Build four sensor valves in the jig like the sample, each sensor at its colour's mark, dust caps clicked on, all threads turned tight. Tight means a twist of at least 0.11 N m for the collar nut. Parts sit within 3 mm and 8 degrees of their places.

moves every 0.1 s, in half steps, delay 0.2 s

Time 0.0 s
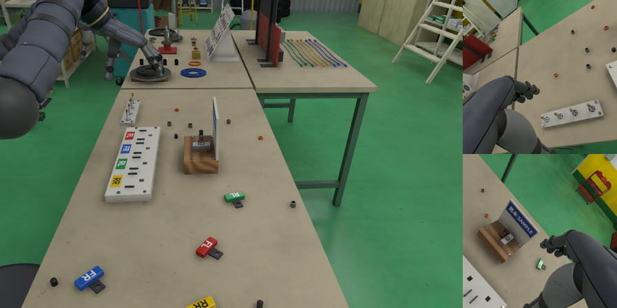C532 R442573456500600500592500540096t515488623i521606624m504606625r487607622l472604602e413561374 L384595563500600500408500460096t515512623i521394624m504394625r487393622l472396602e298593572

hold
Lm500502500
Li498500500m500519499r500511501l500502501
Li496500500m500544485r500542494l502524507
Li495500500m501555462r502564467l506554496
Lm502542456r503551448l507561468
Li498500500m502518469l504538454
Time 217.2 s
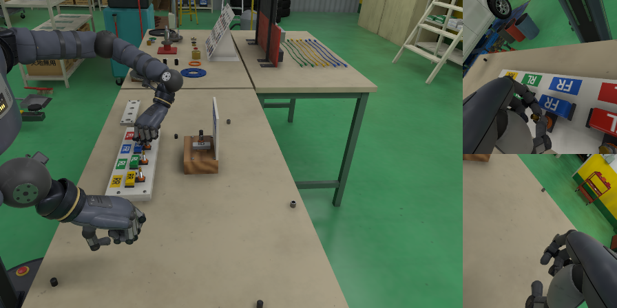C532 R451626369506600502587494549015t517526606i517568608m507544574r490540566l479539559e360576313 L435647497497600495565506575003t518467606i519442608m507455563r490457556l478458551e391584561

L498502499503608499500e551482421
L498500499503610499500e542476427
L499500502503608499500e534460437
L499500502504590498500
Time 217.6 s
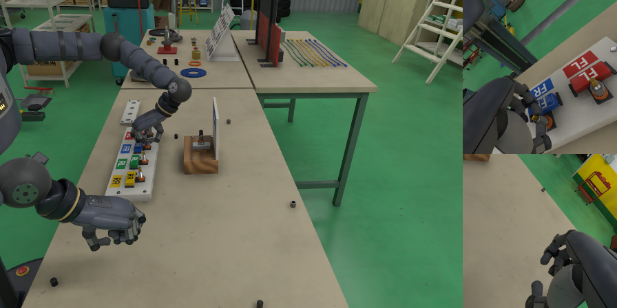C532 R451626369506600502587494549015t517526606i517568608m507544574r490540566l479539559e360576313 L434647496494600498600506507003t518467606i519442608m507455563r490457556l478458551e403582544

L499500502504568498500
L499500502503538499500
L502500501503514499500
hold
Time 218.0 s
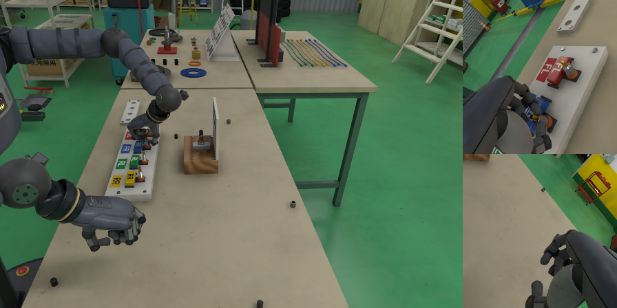C532 R451626369506600503587494549015t517526606i517568608m507544574r490540566l479539559e360576313 L434647497495600502586505450003t518467606i519442608m507455563r490457556l478458551e408576535

hold
hold
Le498514503
Le496528507
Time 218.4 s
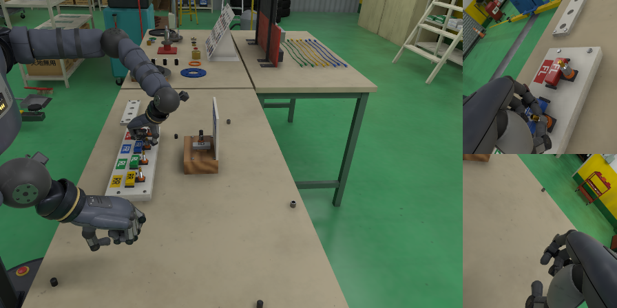C532 R451626369506600503587494549015t517526606i517568608m507544574r490540566l479539559e360576313 L434647497495600503585506448003t518467606i519442608m507455563r490457556l478458551e408576534

Le496536507
Le493536507
hold
hold
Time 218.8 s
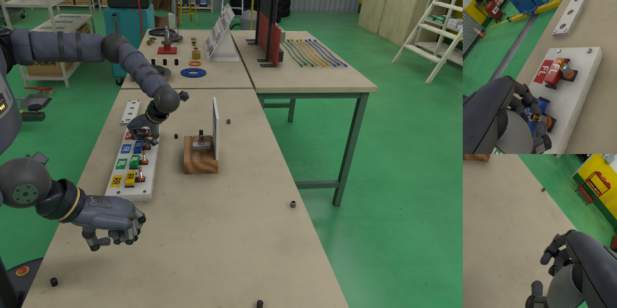C532 R451626369506600502587494549015t517526606i517568608m507544574r490540566l479539559e360576313 L434647497495600503585506448003t518467606i519442608m507455563r490457556l478458551e408580535

L500502500
hold
hold
Lt499494497i501507496
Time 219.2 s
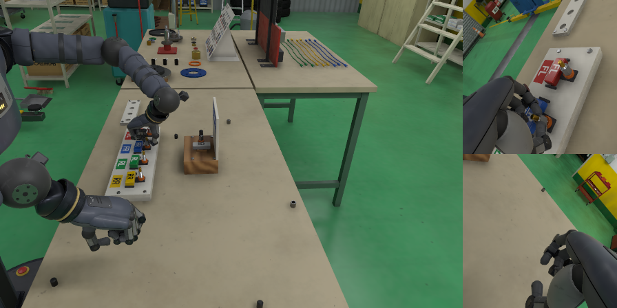C532 R451626369506600503587494549015t517526606i517568608m507544574r490540566l479539559e360576313 L434647497495600503585506448003t518467606i519442608m507455563r490457556l478458551e407583536

L500500500500496500500t500498499i501502499e504484498
L500500500500476500500t500501500i500499500e502470501
Re498504499 L500500500500452500500t500503500i500498500e498472508
L502500501500422500500t500505502i499497500
L502502501500402500500t500505501i499495500m500500501e477514545
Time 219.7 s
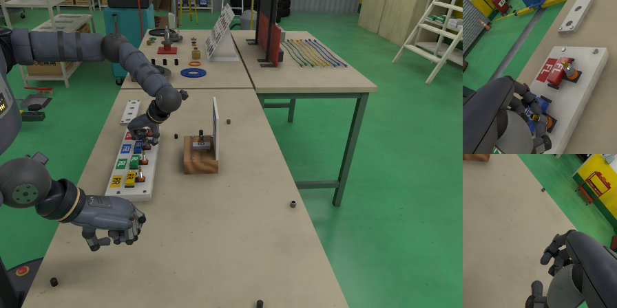C532 R451626369506600503587494549015t517526606i517568608m507544574r490540566l479539559e360576313 L434647497495600503591506459004t517467606i519441609m507455563r490457556l478458551e407580536

L503500502498392499500t500503500i499494500m500501505r500500503l500501501
L502500501497390501500t500501499m500501506r500502506l501502505
L502498501497390501500i500498499m500500506r501504505l501501504
L501498503498390499500m500500506r500502505l501501506e436510585
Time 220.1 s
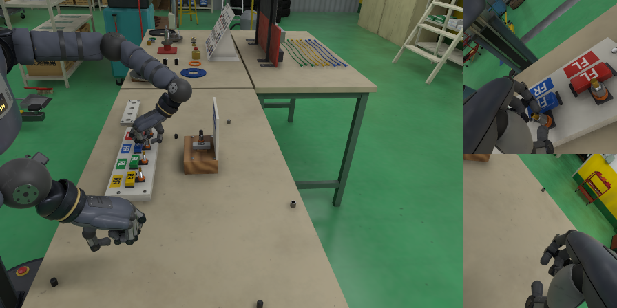C532 R451626369506600503587494549015t517526606i517568608m507544574r490540566l479539559e360577313 L435647497495600499596505529012t517472607i517435608m507456566r490457558l478459551e404581544

L501498503498390499500m500500505r500499503
L501500503498390499500r500499503l500501504e422490581
L499500502498390499500r500500502
L499498502498394499500m500500501
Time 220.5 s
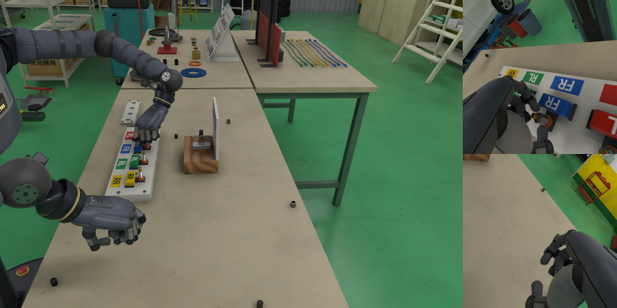C532 R451626369506600503587494549015t517526606i517568608m507544574r490540566l479539559e360577313 L435647497497600496545505589012t517472607i518434608m507456573r490459564l479461558e391584561

L499498502498408499500r500501501e442468544
L499498502499422497500e466442529
L500500500499430497500e490416505
L500498500498444499500e500416496
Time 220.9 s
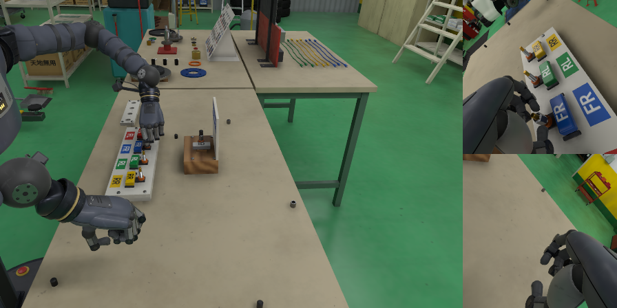C532 R450626369506600503587494549015t517526606i517568608m507544574r490540566l479539559e360577313 L436647497501600495475505597012t517472607i518434608m507456574r490460566l478461559e377579573

L498496499498458499500e509424485
L497500501500464500500
L497500501499466502500
L498500499499466502500
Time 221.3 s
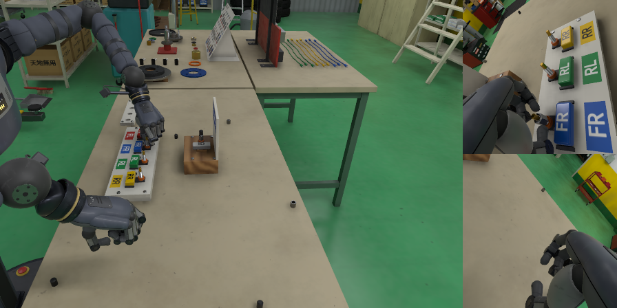C532 R451626369506600502587494549015t517526606i517568608m507544574r490540566l479539559e360577313 L436647497504600496441506580012t517472607i518434608m507456574r490460566l478461559e376562573

L499500502500466500500e485540517
L501500503501456498500
L499500502500434500500
L499500502500416500500e512562496
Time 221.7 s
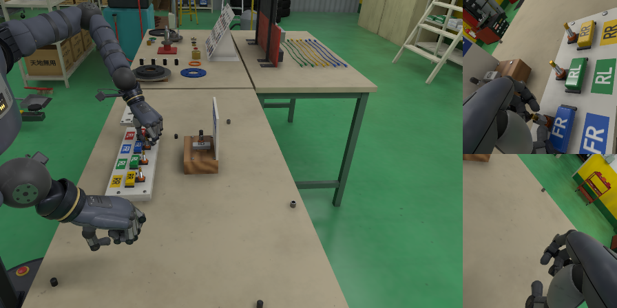C532 R451626369506600503587494549015t517526606i517568608m507544574r490540566l479539559e360577313 L435647498504600496422505563012t517472607i518434608m507456574r490460566l478461559e375564574

Re500496500 L502498501501404498500
L501498498501396498500
L499500497501390498500e582540435
L498502499502390501500
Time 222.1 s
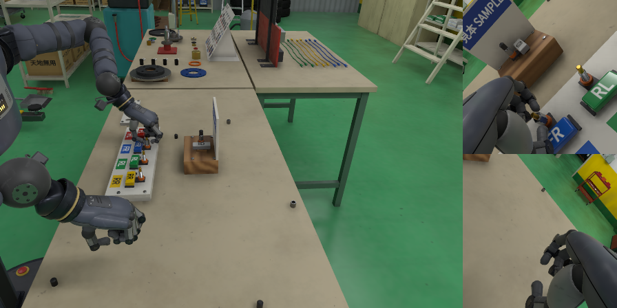C532 R450626369506600502587494549015t517526606i517568608m507544574r490540566l479539559e360577313 L435647498506600499400506505012t517472607i518434608m507456574r490460566l478461559e377576573

L498500499502390501500e579536413
L495502497501390503500e575508408
L495502497502390504500e572472406
L497500498503392502500e561450411
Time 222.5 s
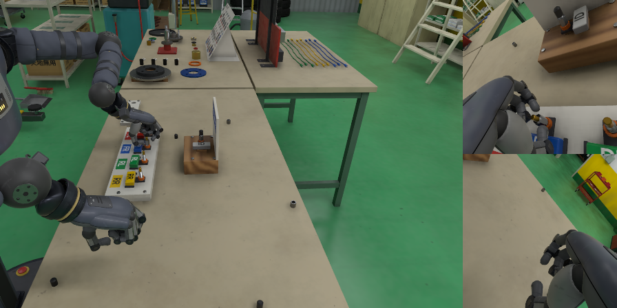C532 R451626369506600502587494549015t517526606i517568608m507544574r490540566l479539559e360576313 L435647498505600502428505431012t517472607i518434608m507456574r490460566l478461559e393584558

L499498497503408502500e545446427
L499498497502430501500e530452448
L498498499499460502500e513468471
L499498502499484502500
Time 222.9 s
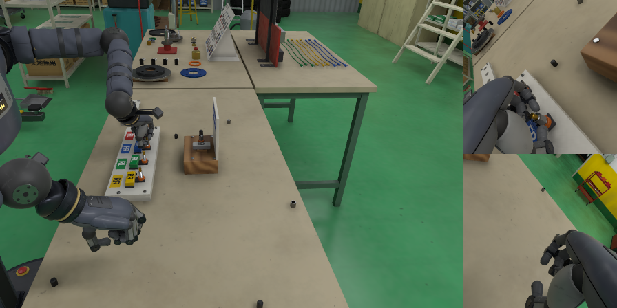C532 R451626369506600503587494549015t517526606i517568608m507544574r490540566l479539559e360576313 L434647498501600506491506401012t517472607i518434608m507456574r490460566l478461559e405577541

hold
L500500500
Lt500496500i500503500
Lt500495500i500505500
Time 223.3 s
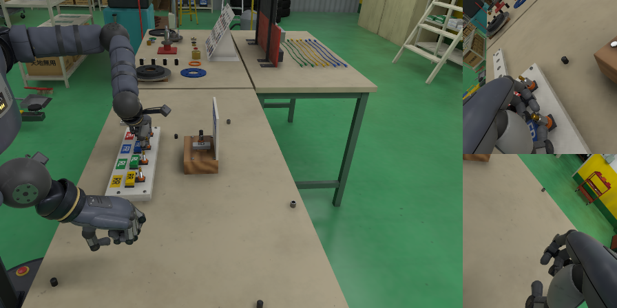C532 R451626369506600502587494549015t517526606i517568608m507544574r490540566l479539559e360576313 L434647498500600506503506400012t517472607i518434608m507456574r490460566l478461559e407573538

L500500500500502500500
Li500505500
L500500500500502500500t500498500i501505500
L500500500500520500500i501505500
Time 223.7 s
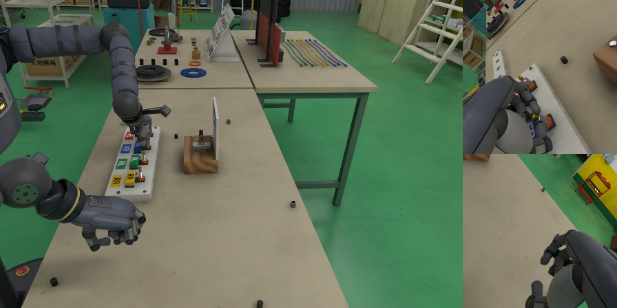C532 R451626369506600503587494549015t517526606i517568608m507544574r490540566l479539559e360576313 L434647498500600506502506400005t517468607i518438608m507456574r490460566l478461559e407573537

L500500500500546500500t500501499i500501499e496456502
L501500503500576500500t501497497i501503497m500500498r500500498l501500499
L501500503500598500500t501493496i501506496m500500497r500500497l501500497
L501500503500606500500t501492496i502507496m500500497
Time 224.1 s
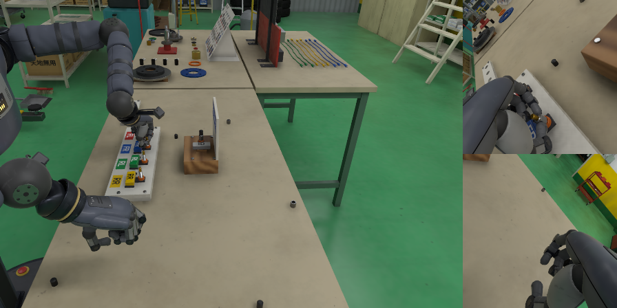C532 R451626369506600502587494549015t517526606i517568608m507544574r490540566l479539559e360576313 L435647498502600506479506402004t517468607i518441608m507456574r490460566l478461559e407569538

L501500503500608500500t500491496i501509496m500500497r500500497l501500497
L501500503500610500500m500500497r500500497l501499497e442468579
L502500501498610499500m500500497e427490589
L502500501498608499500m500500497r500500497l500500498e410526602
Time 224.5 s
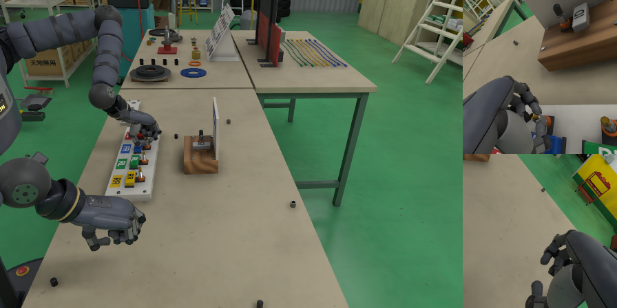C532 R451626369506600503587494549015t517526606i517568608m507544574r490540566l479539559e360577313 L435647498504600503416506446003t518467606i518442607m507456570r490460562l479461556e400561549

L503500502498608499500m500500497l500500498
L503500502498604499500m500500497r500499497l500500498
L503500499500600500500
L503500499499580502500m500500497l500499499
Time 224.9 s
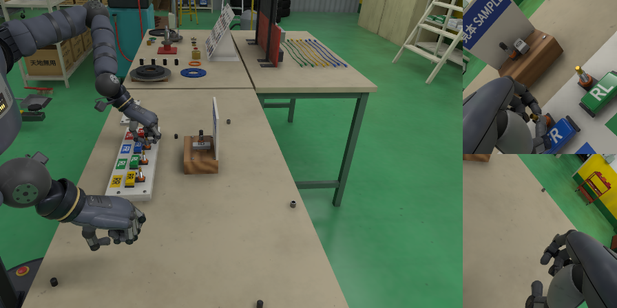C532 R450626369506600502587494549015t517526606i517568608m507544574r490540566l479539559e360576313 L435647498505600499403505523003t517467606i518442608m507456566r490460559l479460553e383561568

L504500500497556501500
L502500501497540501500t501492496m500499498r499499499l500499499e517454468
L502500501498530499500e513474480
L504500500498516499500e506490490
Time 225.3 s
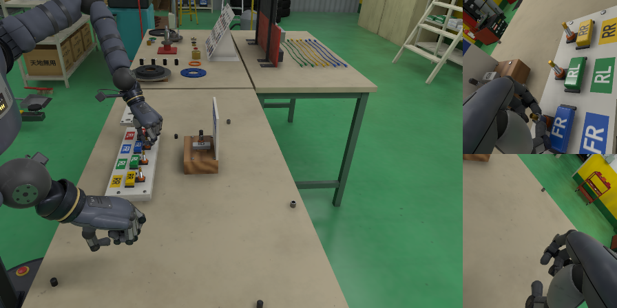C532 R451626369506600503587494549015t517526606i517568608m507544574r490540566l479539559e360576313 L435647497504600497428505569003t517466606i518442608m507456563r490459557l479459552e381549566

Lr500498499l500499499
L501498498500502500500
hold
hold
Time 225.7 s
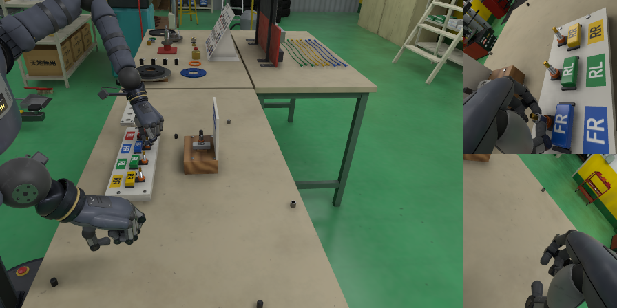C532 R451626369506600502587494549015t517526606i517568608m507544574r490540566l479539559e360576313 L435647497504600495435506576003t518467606i518442608m507455563r490458556l478458551e383546563

L500500500
hold
Le493516515
Le486532527
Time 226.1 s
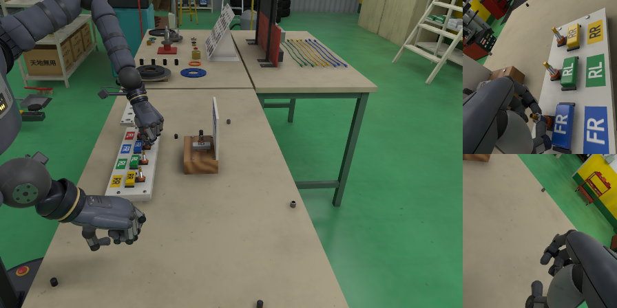C532 R451626369506600502587494549015t517526606i517568608m507544574r490540566l479539559e360576313 L436647497504600496436506576003t518467606i518442608m507455563r490457556l478458551e383545562

Le482546533
Le477554538
Le474562538
Le476566532
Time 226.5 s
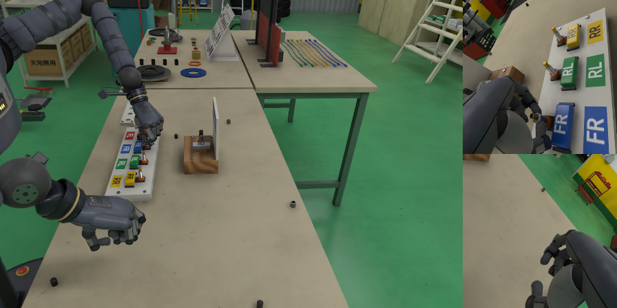C532 R451626369506600503587494549015t517526606i517568608m507544574r490540566l479539559e360576313 L436647497503600496436506576003t518467606i518442608m507455563r490457556l478458551e381550567

Le476566528
Le476568523
Le476568520
Re502502501 Le479564515
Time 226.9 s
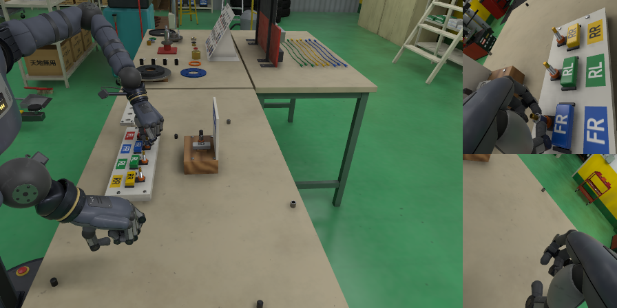C532 R451626369506600503587494549015t517526606i517568608m507544574r490540566l479539559e360576313 L436647497503600496436505576003t518467606i518442608m507455563r490457556l478458551e375564574

Le479560511
Le481556507
hold
hold
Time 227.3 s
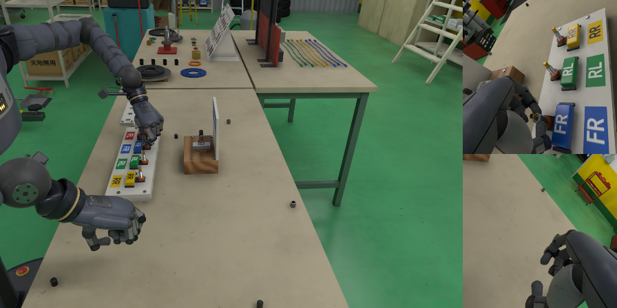C532 R451626369506600503587494549015t517526606i517568608m507544574r490540566l479539559e360576313 L436647497503600496436505576003t518467606i518442608m507455563r490457556l478458551e371577577

hold
L500500500500520500500
L500500500500544500500
L503500499501560498500e517524487
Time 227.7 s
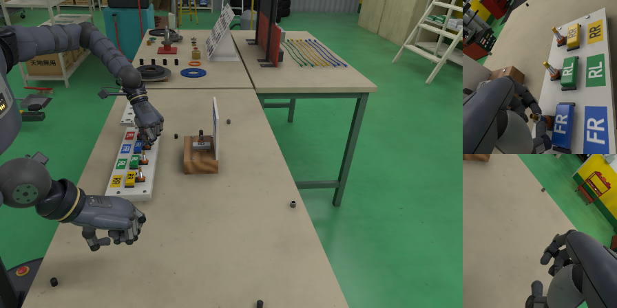C532 R451626369506600503587494549015t517526606i517568608m507544574r490540566l479539559e360576313 L435647497503600496437505577003t518467606i518442608m507455563r490457556l478458551e369581578

L503502499500568500500e523540481
L501502498500576500500
L499500497500586500500
L499500497500592500500
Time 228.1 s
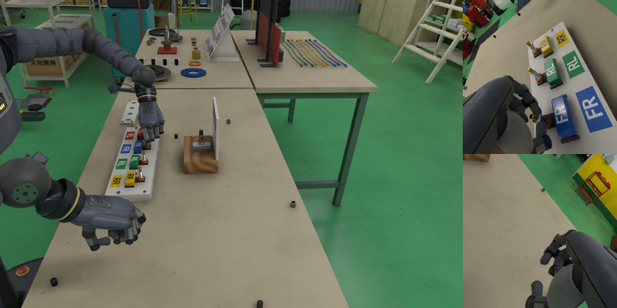C532 R451626369506600502587494549015t517526606i517568608m507544574r490540566l479539559e360576313 L436647497501600495477505597003t518467606i518442608m507455563r490457556l478458551e373585575

L499500497500594500500
L499500497502596501500e574504433
L499500497502596501500
L499500497502586501500e561486434
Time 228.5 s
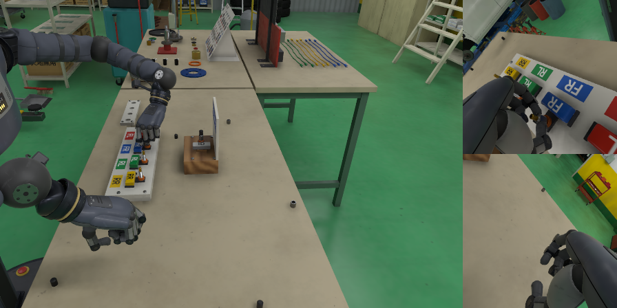C532 R451626369506600502587494549015t517526606i517568608m507544574r490540566l479539559e360576313 L435647497499600494542506591003t518467606i518442608m507455563r490457556l478458551e384590566

L498500499502570501500
L497500501503548499500e532484463
L497500501503524499500
L499500502
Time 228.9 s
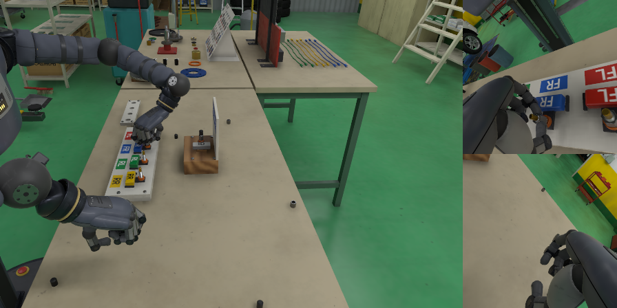C532 R451626369506600502587494549015t517526606i517568608m507544574r490540566l479539559e360576313 L435647496495600496584506553003t518467606i518442608m507455563r490457556l478458551e397588553

hold
hold
hold
L500500500500494500500t500497498i501504498
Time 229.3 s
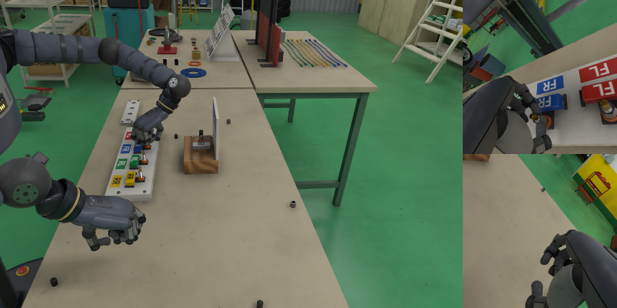C532 R451626369506600502587494549015t517526606i517568608m507544574r490540566l479539559e360576313 L435647497495600497588506548003t518467606i518442608m507455563r490457556l478458551e399587551

L500500500500476500500t500501500i500499500
L500500500500452500500t500502500i500498500
L501500503500424500500t500504501i499497500e454504556
L501500503500404500500t500504500i499496500
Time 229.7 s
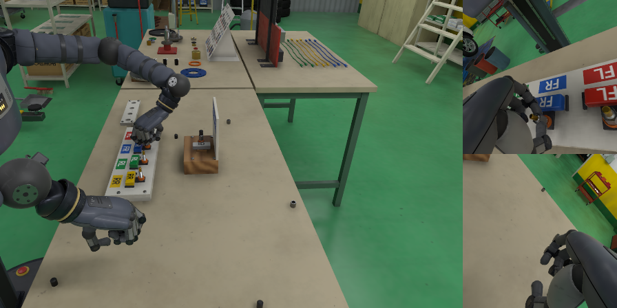C532 R451626369506600503587494549015t517526606i517568608m507544574r490540566l479539559e360576313 L435647496496600497581505558004t518467606i518441608m507455563r490457556l478458551e398587552

L500500504498396499500t500504500i499495500m500501504r500501502l500501501e422496577
L501500503498394499500t500502500m500501506r500502506l501502505
L501498503498396499500m500500506r500501504l500502504
L501500503498400499500m500500506r500503504l501501506e437468548
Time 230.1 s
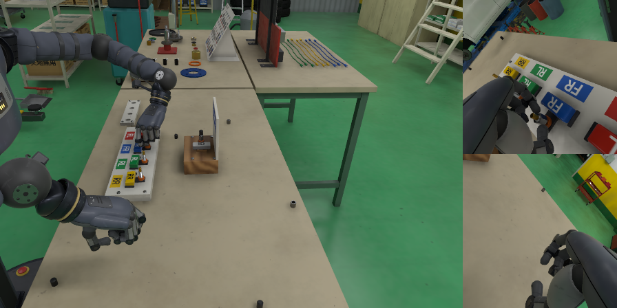C532 R451626369506600503587494549015t517526606i517568608m507544574r490540566l479539559e360576313 L435648497499600495525505597011t518472607i518436608m507456565r490458557l478459551e385588565

L501500503498414499500m499500506r500502504
L499498502498432499500l501501504
L497498501501440498500l500500502e483466513
L497500501500442500500m500500501r500500502
